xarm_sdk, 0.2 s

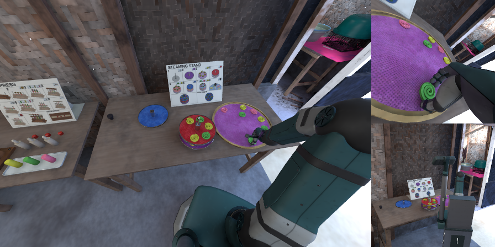R 540 -25 21, 0 0 -100, 100 -8 0, 48, tips 15 14 124, 21 78 125, 4 76 125. Base. Head 24 53. Camera 8 203 708, 55 25 -80, 41 -91 0
arm.set_servo_cartesian([540.5, -25.1, 20.7, -179.9, 0.1, 85.3])
arm.set_gripper_position(428)
arm.move_thumb(15.0, 13.8, 124.4)
arm.move_index(20.8, 78.0, 125.2)
arm.move_middle(3.6, 76.3, 125.0)
base.move(0.0, 0.0, 0.0)
head.move(24.2, 52.8)

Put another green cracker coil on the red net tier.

arm.set_servo_cartesian([540.6, -24.6, 43.9, -179.9, 0.1, 85.3])
arm.set_gripper_position(301)
arm.move_thumb(16.0, 24.5, 123.4)
arm.move_index(20.9, 70.8, 124.4)
arm.move_middle(3.8, 73.1, 124.4)
